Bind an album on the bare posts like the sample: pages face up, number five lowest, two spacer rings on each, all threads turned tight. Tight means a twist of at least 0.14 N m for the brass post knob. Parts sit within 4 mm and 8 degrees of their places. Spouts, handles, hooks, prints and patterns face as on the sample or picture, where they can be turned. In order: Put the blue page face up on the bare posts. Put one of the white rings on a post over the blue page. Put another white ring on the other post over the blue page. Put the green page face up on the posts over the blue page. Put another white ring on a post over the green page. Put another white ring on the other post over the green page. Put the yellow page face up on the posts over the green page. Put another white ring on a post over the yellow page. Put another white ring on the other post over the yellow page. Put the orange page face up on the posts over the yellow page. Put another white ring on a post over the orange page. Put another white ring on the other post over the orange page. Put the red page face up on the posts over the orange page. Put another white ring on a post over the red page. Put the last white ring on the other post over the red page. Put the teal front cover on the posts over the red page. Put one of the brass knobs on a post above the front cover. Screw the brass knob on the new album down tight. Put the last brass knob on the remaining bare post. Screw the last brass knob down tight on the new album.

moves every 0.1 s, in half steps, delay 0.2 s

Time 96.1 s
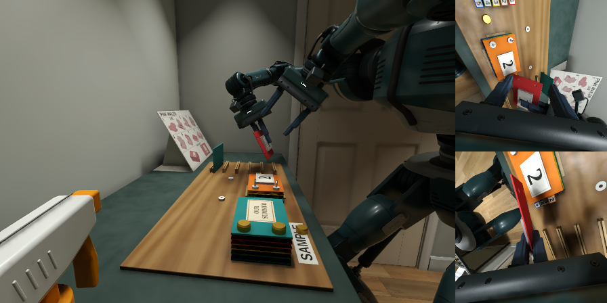C512 R532529415549584476421554529008e553467484 L531514387447579530431439540067e548472296

R496470432489514466500
R496472436489514470500
R495478452491510478500
R497486470494506486500
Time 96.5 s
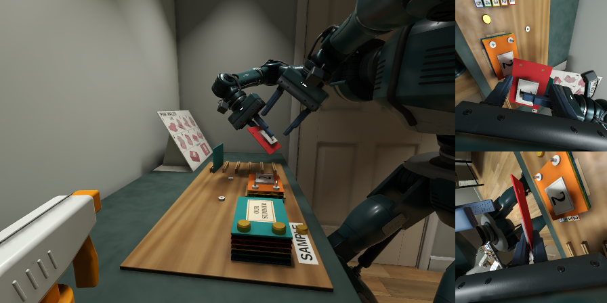C512 R531522400565567464440574531008e544469475 L531514387447579530431439540067e548472296

R498494486
R500498496500502498500
hold
R500500502
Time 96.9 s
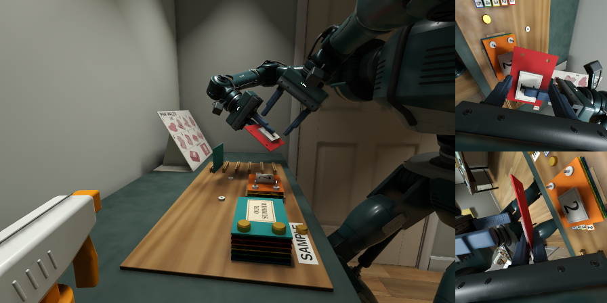C512 R530520396568562460446578530008e542469472 L531514387447579530431439540067e548472296

hold
hold
L496508502
L490518506
L482528511
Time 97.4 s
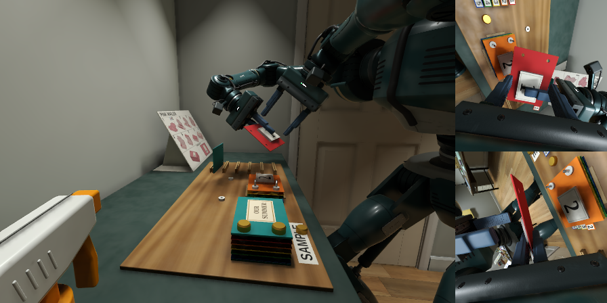C512 R530520397568562460446578531008e542469473 L530514387447579530431439540067e548473296

L476534513
L480530509
L488518506
L494506504
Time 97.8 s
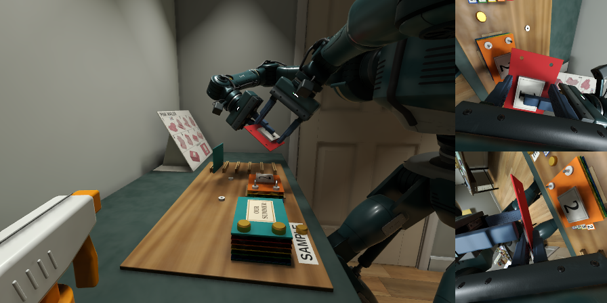C512 R530520397568562460446578531008e542469473 L526521389448580530431439540067e547477297

hold
hold
L500502500502500500479
hold
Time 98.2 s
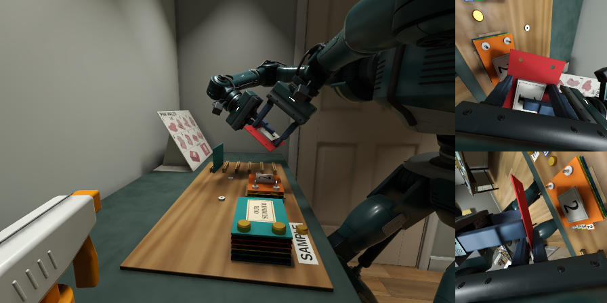C512 R530520397568562460446578531008e542469473 L525521390447579530431439540067e547477298

hold
hold
L500500500
hold
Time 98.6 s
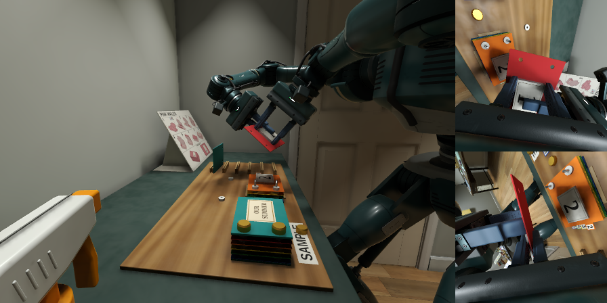C512 R530520397568562461446578531008e542469472 L525521390447579531432439539050e547477297

L500500500498500500495
hold
L500502500500500500500
hold
hold
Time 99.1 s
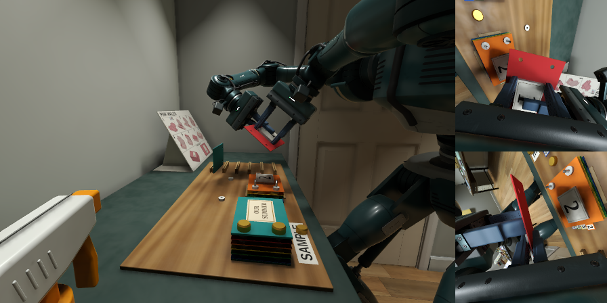C512 R530520397568562460446578531008e542469473 L525521390447579531431439540050e547477298

hold
hold
R500498500498500500526
hold
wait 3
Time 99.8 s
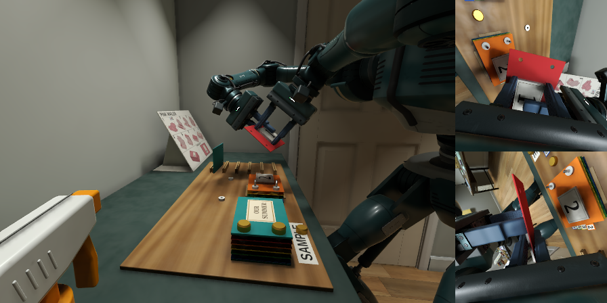C512 R530520397568562460446579530023e542469473 L525522389447579531431439540050e547477298

R500502500
R494496504
R482484509
R465470519502500500500
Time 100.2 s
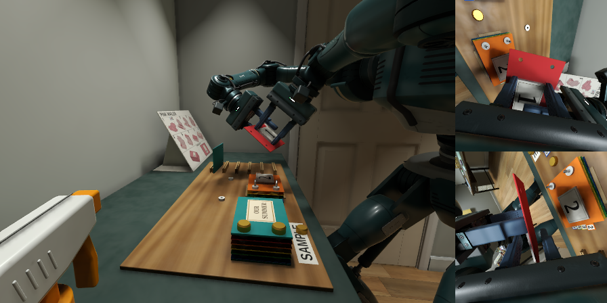C512 R530520397568562460446579530034e542470473 L525522389447579531431439540050e547477298

R451458531502502502500
R449462535504508508500e504478502 L500502500498498498500
R459478533510516514500e514478514 L502508502498496494500
R473494529514522516500e523478525 L502518502496492488500
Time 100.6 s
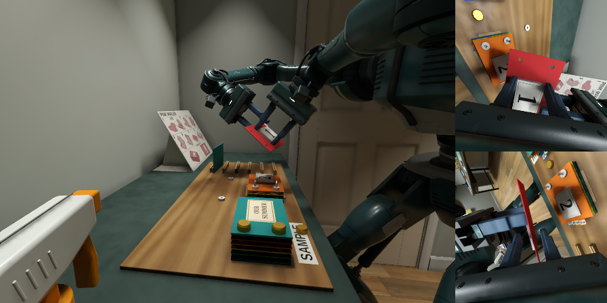C512 R522513402566563460446578531034e542466472 L525522389447579531431439540050e547477298

R481504527513524520500e531484533 L502530502493488480500
R483508528515526522500 L502536504489484472500
R483508528515528522500 L502538504489482470500
R483508528515528522500 L504542504489482470500
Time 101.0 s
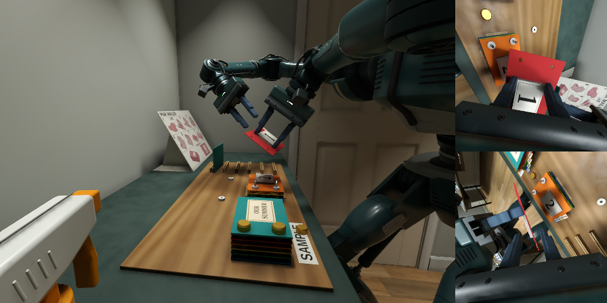C512 R517512408550575457442567547034e549463479 L526526390455586524422449537050e546479303

R483508528515526522500 L504542504491482470500
R483506528515526522500 L504540502489482468500
R481506529515528520500 L504540502489482468500e501516534
R483508530515528520500 L506538504489482470500e501512540
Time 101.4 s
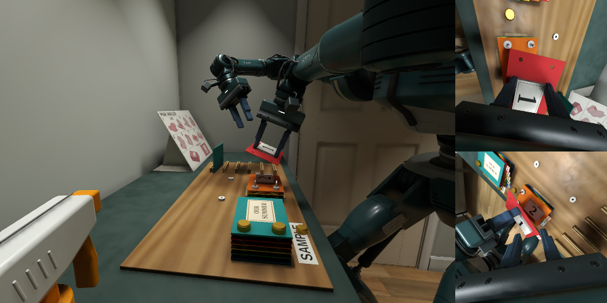C512 R513514414528586458444551566034e556462485 L526535391473596512409471528050e546483310

R483510528515526522500 L506536504491484472500
R483510528515526522497 L504530504493486476500
R485512526515526522500 L502520502494490484500
R487518524515526522500 L502512502496494492500
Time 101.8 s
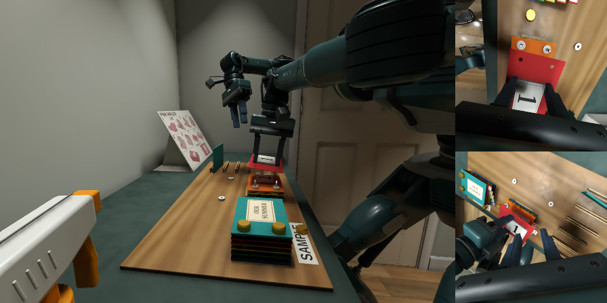C512 R509515420506593464452534581033e563462490 L528543392495600502402494518050e547487318

R485520522515526522500
R485522522515528522500
R487524522515528522500
R489522520513526520500
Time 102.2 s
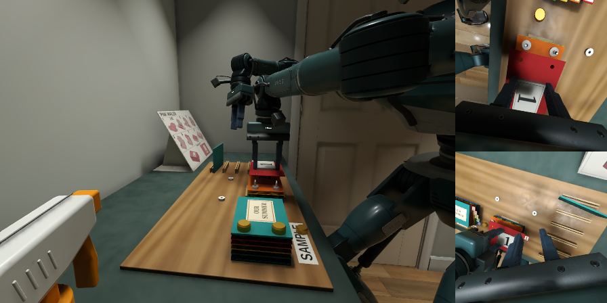C512 R506519425484596476466517592031e567464493 L528545392500600499401500514050e547488319

R489522520513524520500
R492518516512522516500
R494512512508516512500
R496506506506508506500
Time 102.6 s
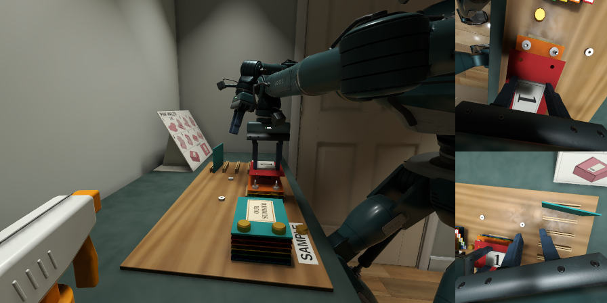C512 R504524429466594491483503598031e568465494 L528545392500600499401500514050e547488319

hold
hold
hold
L498500496
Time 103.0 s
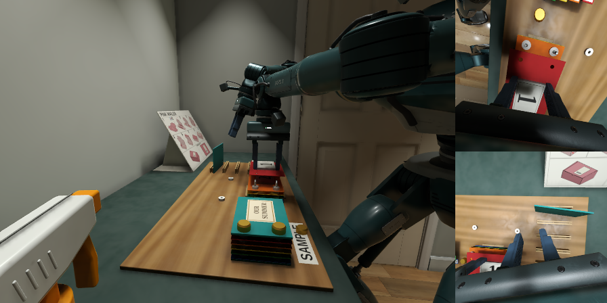C512 R503525431462593496488500599031e567465493 L528545392500600499401500514050e547488319

L496500490
L495502480
L493504474502500498500
L493508478
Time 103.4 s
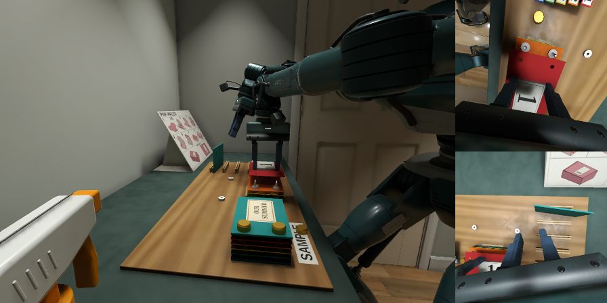C512 R503525431463593496488500599031e567465493 L527545390500600499401500514050e547488317

L496512490
L500518496
L500522500
L500522500
